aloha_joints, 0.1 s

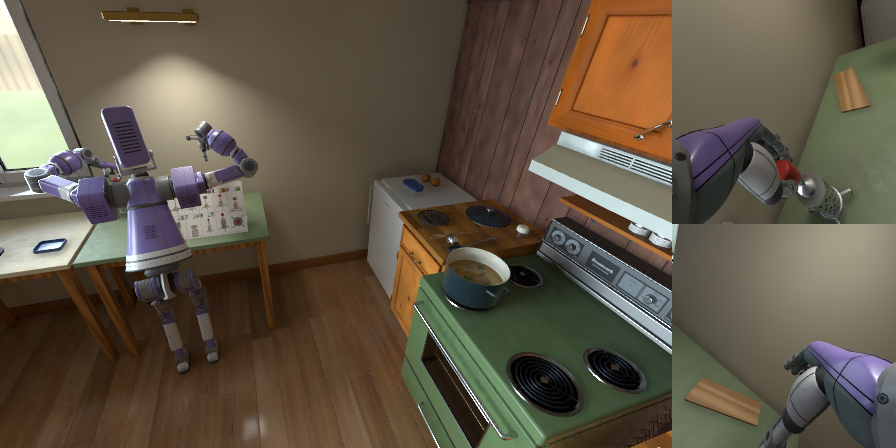R joints 145 87 -63 132 95 -97 45, 358 -307 383, 17 0 -98, 98 0 17, 96, tips 15 -12 123, 21 106 124, 4 106 125, -13 107 122. L joints 132 55 -99 89 109 -59 -18, 575 213 214, 1 1 -100, -66 75 0, 22, tips 16 -28 124, 24 -64 125, 7 -64 125, -10 -42 56. Torso joints 424. Base. Camera -1569 -266 1039, 77 -35 -53, -41 -91 2
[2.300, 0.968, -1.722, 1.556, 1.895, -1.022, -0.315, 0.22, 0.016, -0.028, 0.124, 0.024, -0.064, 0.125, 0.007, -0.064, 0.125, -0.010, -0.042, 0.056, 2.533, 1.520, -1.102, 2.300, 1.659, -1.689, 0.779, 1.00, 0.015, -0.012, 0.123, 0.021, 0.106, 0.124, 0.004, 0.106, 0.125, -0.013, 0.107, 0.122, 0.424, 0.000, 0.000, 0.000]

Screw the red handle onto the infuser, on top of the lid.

[2.188, 0.861, -1.591, 1.285, 2.135, -1.273, -0.909, 0.07, 0.018, -0.053, 0.115, 0.022, -0.051, 0.121, 0.006, -0.053, 0.120, -0.010, -0.042, 0.057, 2.534, 1.516, -1.101, 2.297, 1.659, -1.692, 0.779, 1.00, 0.015, -0.012, 0.123, 0.021, 0.106, 0.124, 0.004, 0.106, 0.125, -0.013, 0.107, 0.122, 0.423, 0.000, 0.000, 0.000]
